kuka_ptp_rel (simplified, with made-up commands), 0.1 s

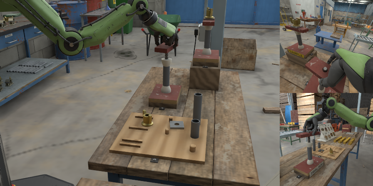R joints 34 -1 86 -77 37, 677 -129 237, 18 38 -91, 88 -48 -2, 32, tips 15 15 124, 15 80 125, 6 45 63, -10 43 56. Torso joints 810. Base. Camera 194 -1274 530, 28 88 -38, 95 -31 -1

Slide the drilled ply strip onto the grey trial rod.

PTP_REL {A1 -0.59, A2 -0.02, A3 -1.07, A4 1.65, A5 -0.01}
GRIP(16.9)
